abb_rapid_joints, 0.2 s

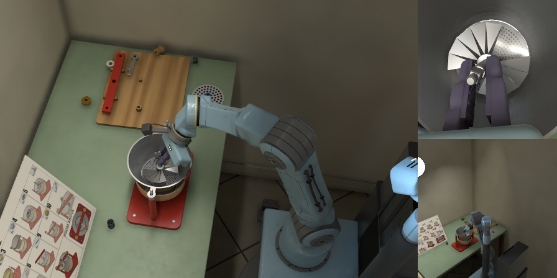R joints -20 16 -53 119 46 58 64, 506 -101 167, 49 29 -82, 50 -86 -1, 11. Torso joints 401. Base. Camera 321 674 1473, 4 -55 -84, -99 -14 4
MoveAbsJ [-20.4,15.9,-52.7,119.4,45.6,58.1,63.7], vmax, fine, tool0;
g_MoveTo 10.8;
Set_torso [400.8];
Set_base [0.0,0.0,0.0];

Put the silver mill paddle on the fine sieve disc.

MoveAbsJ [-20.2,16.1,-52.5,119.7,46.2,57.8,63.3], vmax, fine, tool0;
g_MoveTo 0.0;
Set_base [0.0,-0.1,0.0];
